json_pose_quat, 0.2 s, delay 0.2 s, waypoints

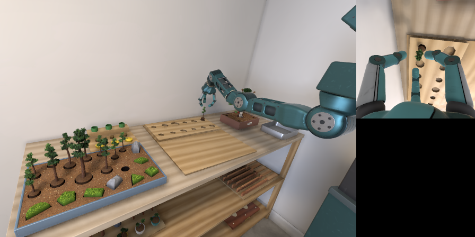R 767 156 145, 22 -2 -97, -97 11 -23, 46, tips 0 -31 152, 27 16 152, -27 16 152. Base. Camera -323 590 477, 90 -21 -37, -18 -98 10
{"arm": {"position": [0.767, 0.156, 0.145], "rotation": [0.077, -0.662, 0.741, -0.083], "gripper": 0.046, "thumb": [0.000, -0.031, 0.152], "index": [0.027, 0.016, 0.152], "middle": [-0.027, 0.016, 0.152]}, "base": [0.000, 0.000, 0.000]}

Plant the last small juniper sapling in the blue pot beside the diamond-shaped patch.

{"arm": {"position": [0.766, 0.158, 0.117], "rotation": [0.072, -0.664, 0.740, -0.082], "gripper": 0.047, "index": [0.027, 0.015, 0.152], "middle": [-0.028, 0.016, 0.152]}}
